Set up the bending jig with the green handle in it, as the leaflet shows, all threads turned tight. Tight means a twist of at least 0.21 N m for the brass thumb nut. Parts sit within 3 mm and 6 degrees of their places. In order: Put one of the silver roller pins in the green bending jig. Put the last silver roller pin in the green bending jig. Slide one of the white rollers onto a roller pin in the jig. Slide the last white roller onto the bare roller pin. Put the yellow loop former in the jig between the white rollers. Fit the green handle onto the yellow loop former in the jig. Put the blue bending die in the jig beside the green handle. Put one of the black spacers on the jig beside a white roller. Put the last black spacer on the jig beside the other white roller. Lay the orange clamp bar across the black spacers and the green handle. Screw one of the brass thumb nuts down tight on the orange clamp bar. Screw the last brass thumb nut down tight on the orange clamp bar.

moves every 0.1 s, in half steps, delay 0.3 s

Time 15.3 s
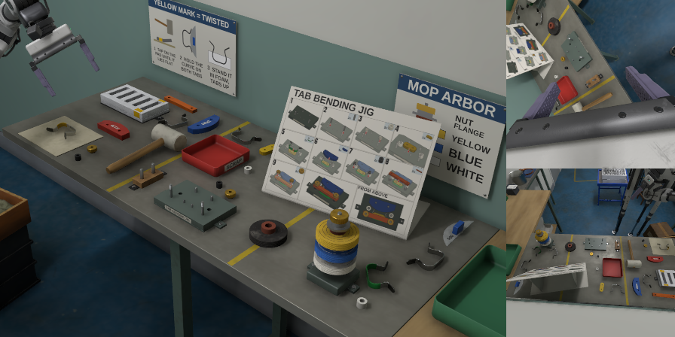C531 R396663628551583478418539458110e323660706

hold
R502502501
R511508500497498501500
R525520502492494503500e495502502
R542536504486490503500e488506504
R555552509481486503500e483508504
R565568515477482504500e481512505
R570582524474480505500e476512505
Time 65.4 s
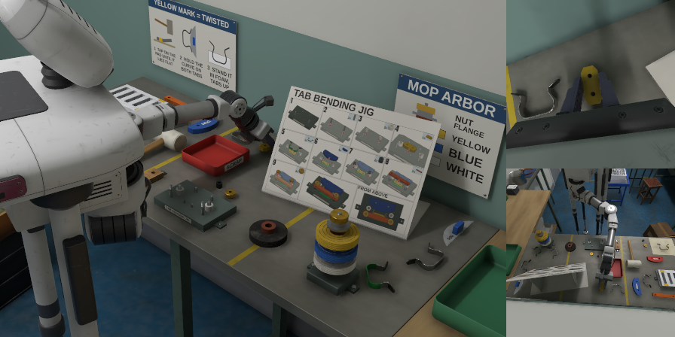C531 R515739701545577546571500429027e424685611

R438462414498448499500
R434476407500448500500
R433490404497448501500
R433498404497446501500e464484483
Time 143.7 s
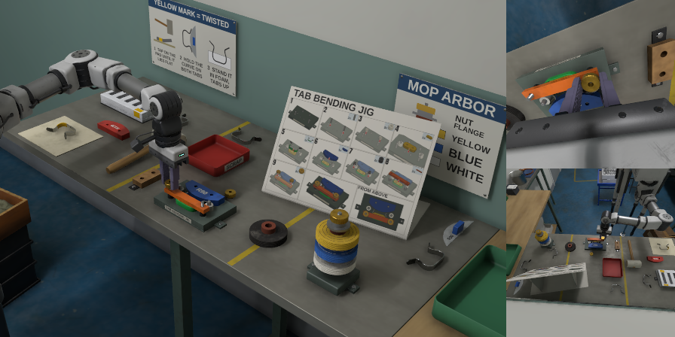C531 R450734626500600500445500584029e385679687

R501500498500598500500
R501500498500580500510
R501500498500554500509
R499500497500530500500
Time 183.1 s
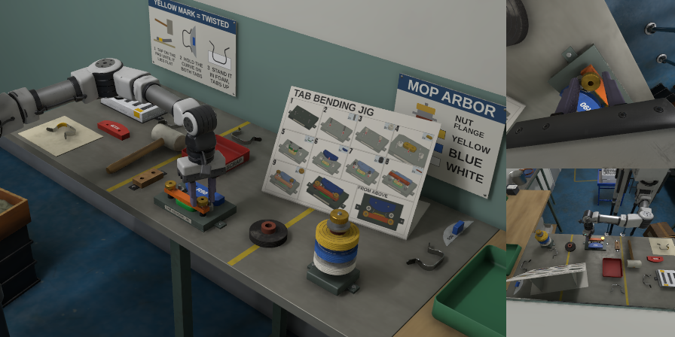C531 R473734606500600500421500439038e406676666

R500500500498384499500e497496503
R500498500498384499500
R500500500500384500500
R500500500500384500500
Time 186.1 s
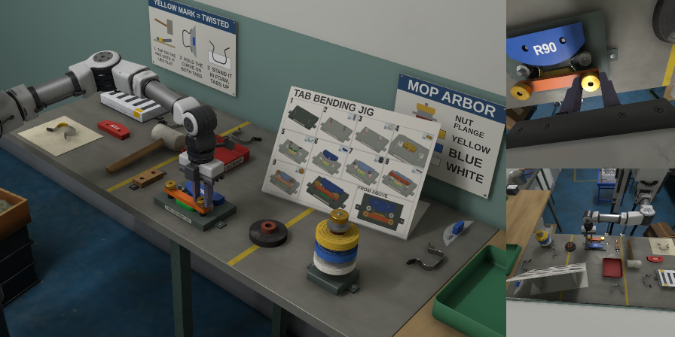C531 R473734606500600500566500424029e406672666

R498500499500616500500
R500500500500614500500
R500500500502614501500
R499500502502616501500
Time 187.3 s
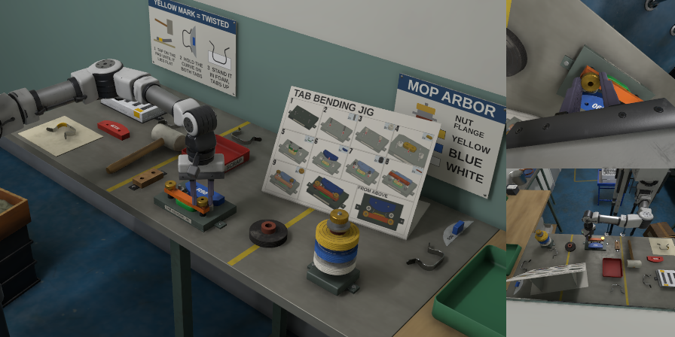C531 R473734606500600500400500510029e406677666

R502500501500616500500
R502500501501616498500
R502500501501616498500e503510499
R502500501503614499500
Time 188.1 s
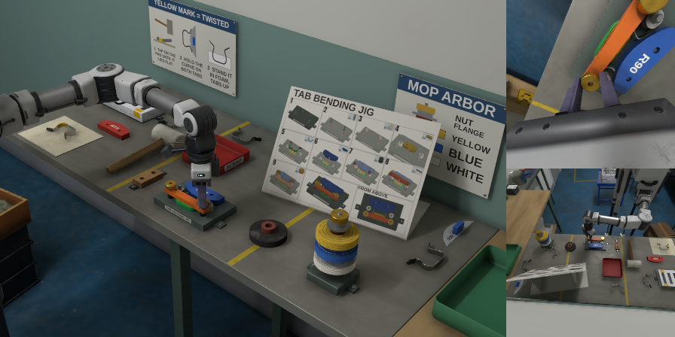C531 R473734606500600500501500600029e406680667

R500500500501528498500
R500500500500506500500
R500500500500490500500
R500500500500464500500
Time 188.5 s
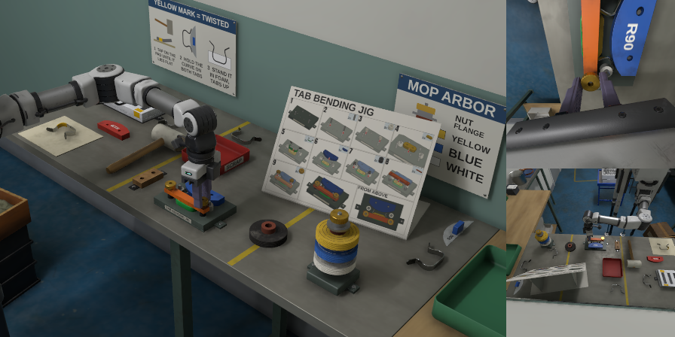C531 R473734607500600500549500587030e406681667

R500500500500440500500
R500500500500414500500
R502500501500396500500e500504500
R500500500500386500500
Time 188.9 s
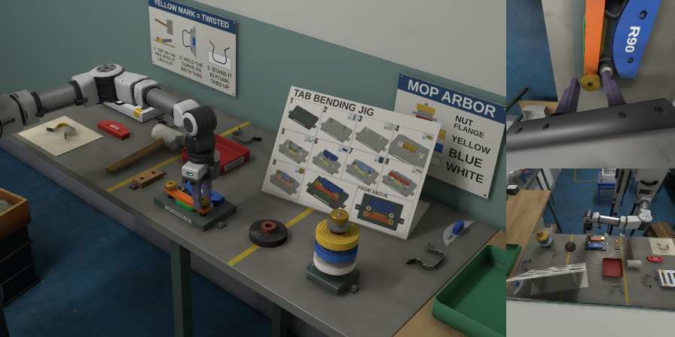C531 R473734607500600500529500596038e406680667

R500500500500384500500
R500500500500384500500
R500500500498384499500
R500500500498384499500
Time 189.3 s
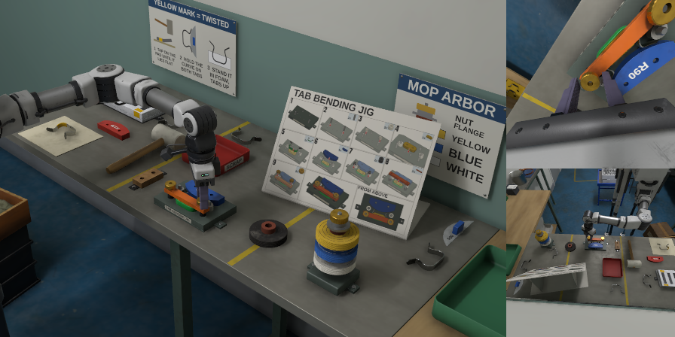C531 R473734607500600500457500590038e406680667

R500500500498386499500
R500500500500386500500
R500500500500384500500
R500500500498384499500
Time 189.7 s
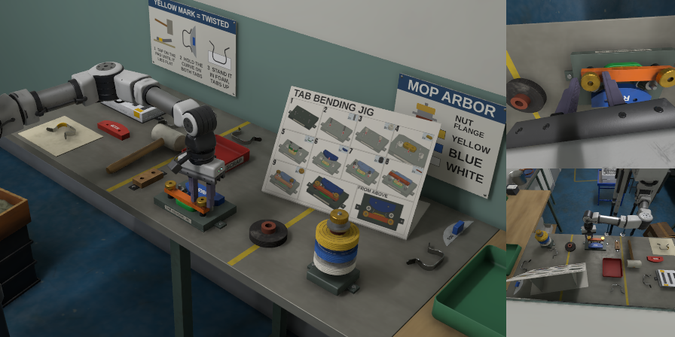C531 R473734607501600500405500532038e406679667

R500500500498384499500
R499500502498384499500
R500500500500384500500
R498500499500384500500
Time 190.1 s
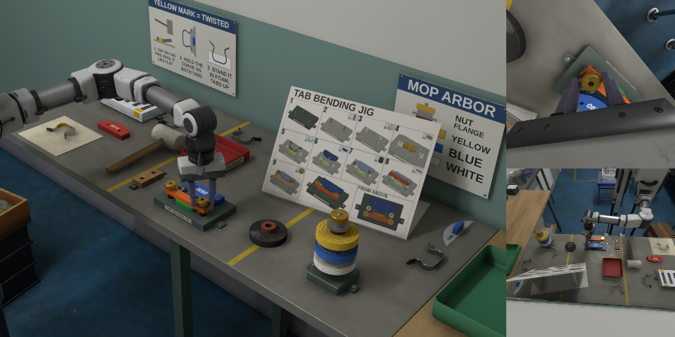C531 R473734607501600500411501455038e406677667

R499500497500386500500e501498498
R500500500498386499500
R500500500498384499500
R500500500498384499500
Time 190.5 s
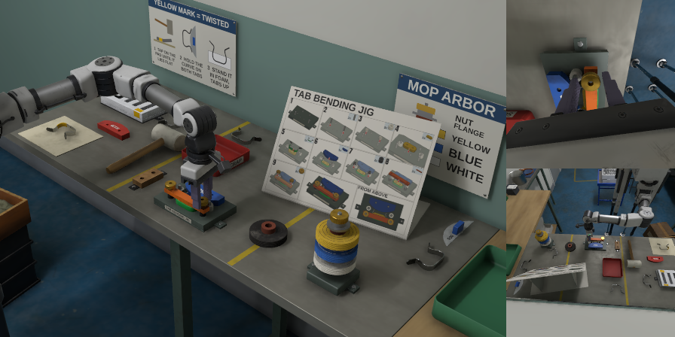C531 R473734606500600501470501405038e406675666

R500498500500384500500
R500500500500384500500
R500500500500384500500
R500500500498384499500
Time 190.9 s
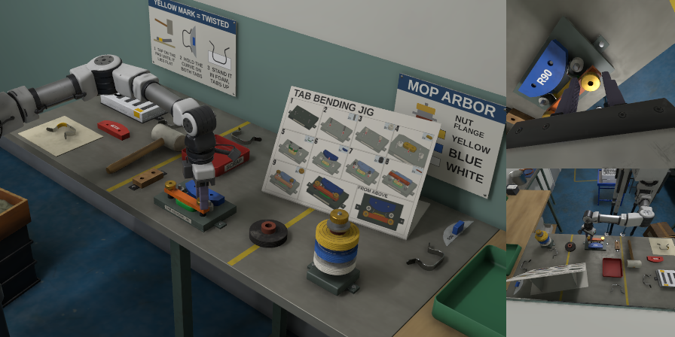C531 R473734606501600500547500412038e406673666

R500500500498384499500
R500500500499384502500
R500500500499388502487
R502500501500402500500
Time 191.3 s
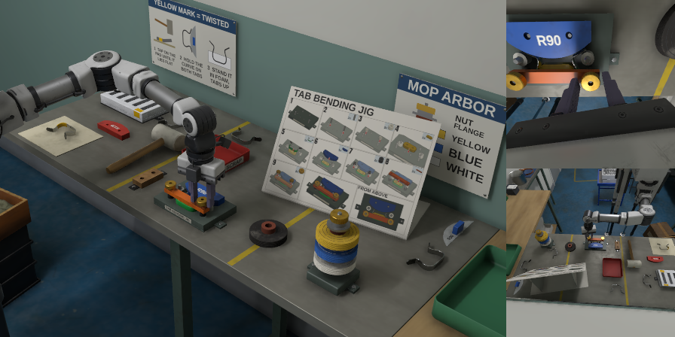C531 R473734606501600500596499472038e405670666

R500500500500422500500
R500500500500454500500
R500500500500480500500
hold
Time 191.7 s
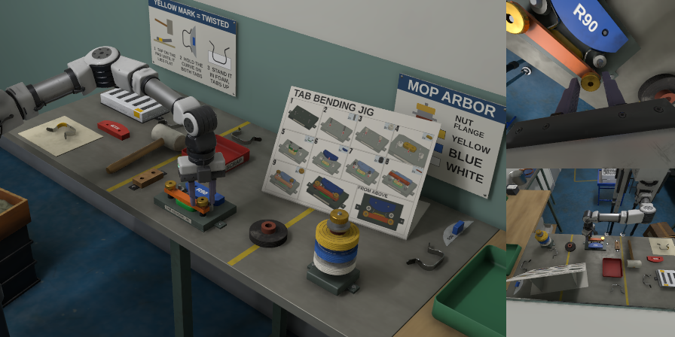C531 R473734606500600500592500538038e405668665

hold
R500500500500502500495
hold
hold
R500500500500528500500
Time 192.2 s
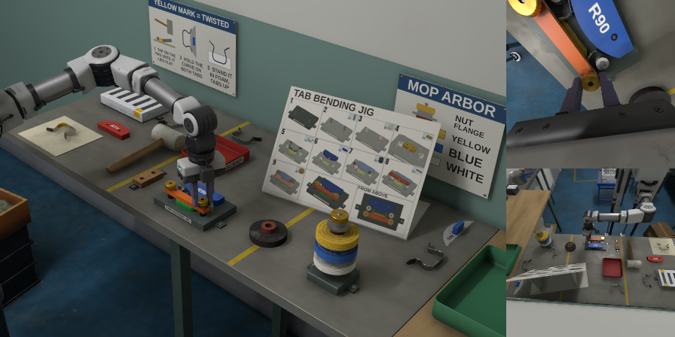C531 R473734606500600500589500546029e405667665

R500500500500558500500
R500500500500588500500
R500500500500604500500e502522505
R500500500500612500500
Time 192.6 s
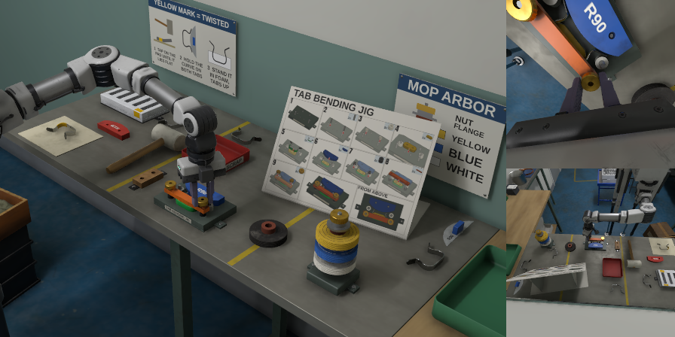C531 R473734606500600500596500529029e405668665

R500500500500614500500
R500500500500616500500
R500500500500616500500
R500500500500616500500
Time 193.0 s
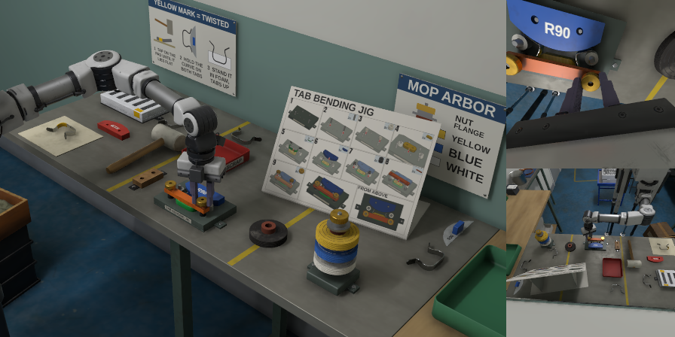C531 R473734606500600500590500457029e406672666

R500500500500616500500
R500500500500616500500
R500500500501616498500
R500500500501616498500
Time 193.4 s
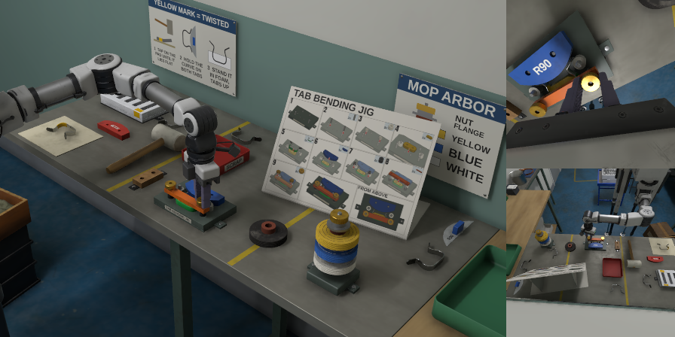C531 R473734606500600500532500405029e406674666

R499500502500616500500
R499500502502614501500
R499500502502614501500
R500500500502616501500
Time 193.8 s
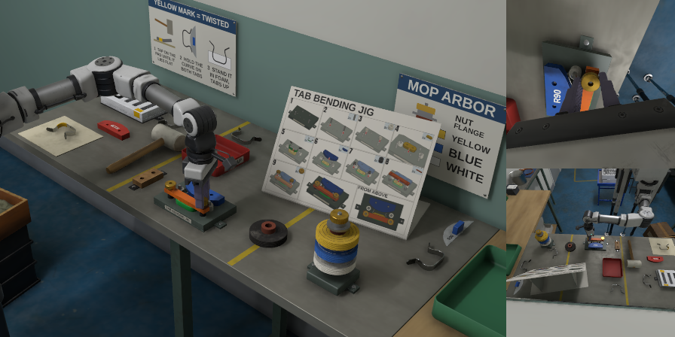C531 R473735606500600500455500411029e406676667

R500500500503616499500
R499500502503616499500
R499500502501616498500
R499500502500616500500
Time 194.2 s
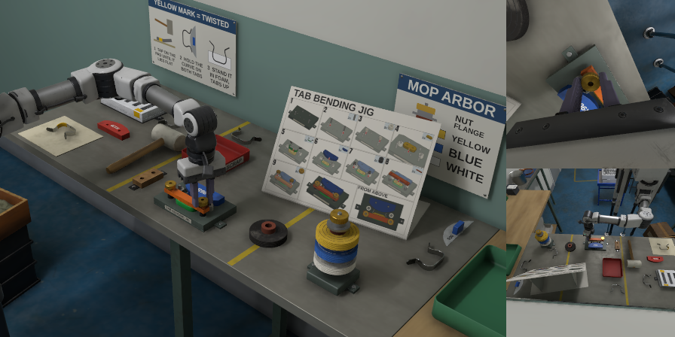C531 R473735606500600500405500469029e406677666

R500500500502616501500e499514502
R500500500503616499500
R500500500501616498500
R500500500500616500500
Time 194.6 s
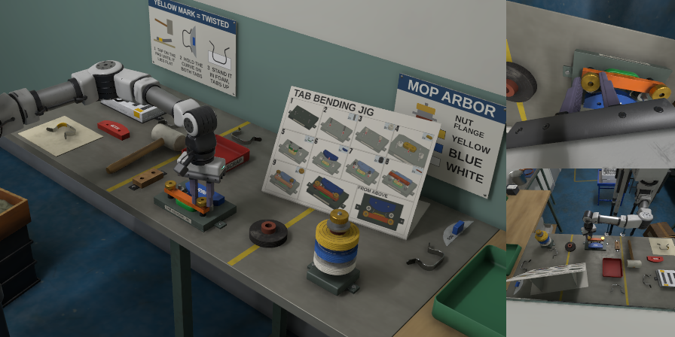C531 R473735606500600500412500547029e406679667

R502500501500614500500
R502500501500614500500
R500500500501612498500
R500500500501600498500
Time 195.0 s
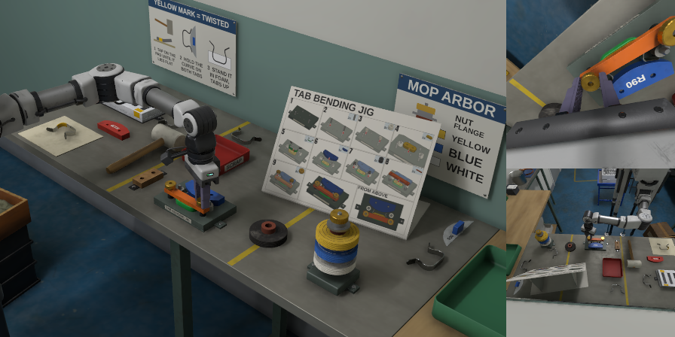C531 R473735606500600500462500593029e406680667

R500500500502582501510
R500500500502554501500
R500500500500528500500
R500500500501506498500
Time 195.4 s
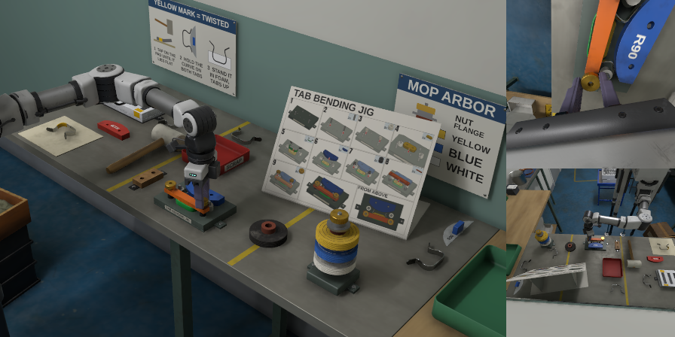C531 R473735607500600500538500592029e406681667

R500500500500488500500
R500500500500464500500
R500500500500440500500
R500500500500414500500
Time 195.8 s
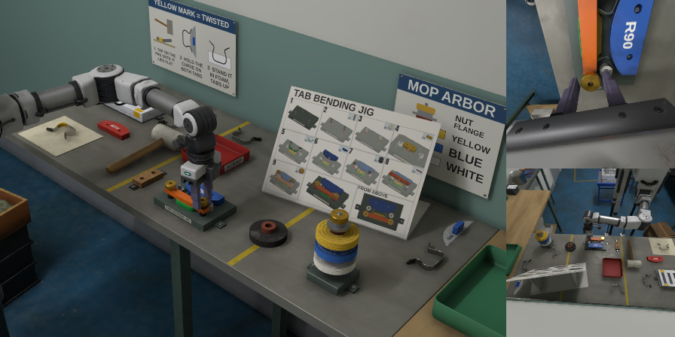C531 R473735607500600500547500588039e406681667

R500500500500396500500e500504500
R502500501500386500500
R500500500500384500500
R500500500498384499500
